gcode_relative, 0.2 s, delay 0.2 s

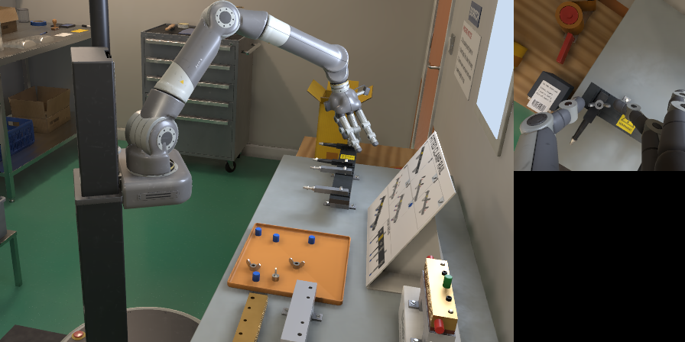R 745 87 119, 31 -2 -95, 0 -100 2, 50, tips 0 -38 176, 30 121 160, 0 35 178, -30 122 159. Base. Camera -148 -1534 730, 30 87 -38, 95 -31 5

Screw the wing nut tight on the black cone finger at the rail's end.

G91 G1 X-6.9 Y-1.7 Z3.3 A-0.9 B4.7 C-0.5 S50.1
